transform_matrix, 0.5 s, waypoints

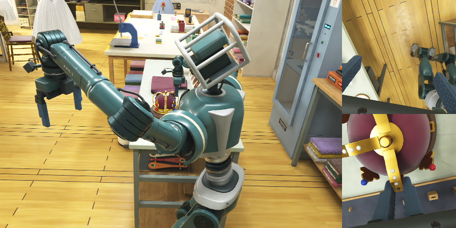R 419 -488 145, 1 -1 -100, 49 -87 1, 13. L 328 433 458, 0 0 -100, 0 -100 0, 110. Base. Camera -283 924 870, 40 -78 -48, -87 -48 5
right matrix: 0.869 0.494 0.005 0.419 0.494 -0.869 -0.006 -0.488 0.002 0.008 -1.000 0.145; gripper: 0.013
left matrix: 1.000 0.001 0.001 0.328 0.001 -1.000 -0.001 0.433 0.001 0.001 -1.000 0.458; gripper: 0.110
base: 0.000 0.000 0.000

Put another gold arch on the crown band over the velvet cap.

right matrix: 0.869 0.494 0.006 0.419 0.494 -0.869 -0.006 -0.488 0.003 0.008 -1.000 0.136; gripper: 0.000
